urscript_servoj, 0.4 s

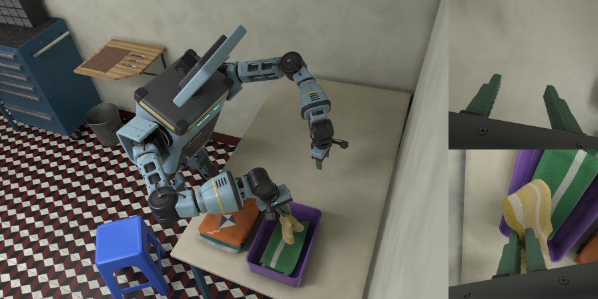R joints 121 38 -89 88 -88 72 -85, 617 -161 1006, 27 27 -92, -66 -65 -38, 8. L joints 134 21 -126 77 -71 74 49, 591 199 918, -1 15 -99, 3 -99 -15, 60. Torso joints 415. Base. Camera 1018 -822 2118, -49 51 -70, 80 59 -13
servoj([2.1103, 0.6591, -1.5506, 1.5292, -1.5373, 1.2598, -1.4763]) # right
rq_move(236) # right
servoj([2.3438, 0.3751, -2.2049, 1.3441, -1.2357, 1.2845, 0.8472]) # left
rq_move(117) # left
set_torso([0.415])
set_base([0.000, 0.000, 0.0000])

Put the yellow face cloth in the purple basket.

servoj([2.0669, 0.6364, -1.5082, 1.4642, -1.4543, 1.2689, -1.7909]) # right
rq_move(245) # right
